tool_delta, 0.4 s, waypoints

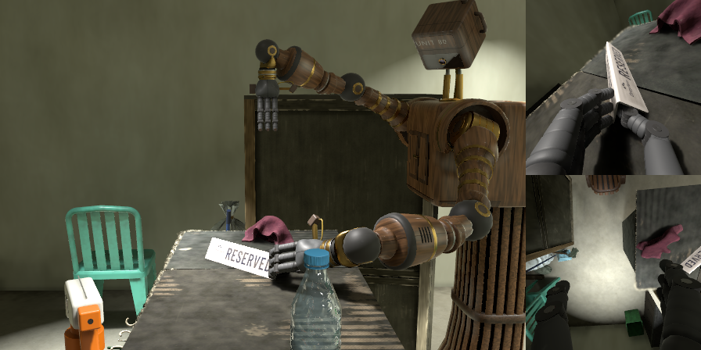R 15 106 1659, 0 100 0, 1 0 -100, 126, tips 0 -75 145, 23 74 147, 0 74 147, -23 74 147. L 31 403 1134, -73 39 56, 68 47 56, 0, tips 0 10 145, 23 -8 147, 0 -7 147, -23 -6 146. Camera 1413, 0 16 99, 100 1 0

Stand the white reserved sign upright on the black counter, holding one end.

R500500500 L508496497502502501500t500474485i500513494m500514493r500511495
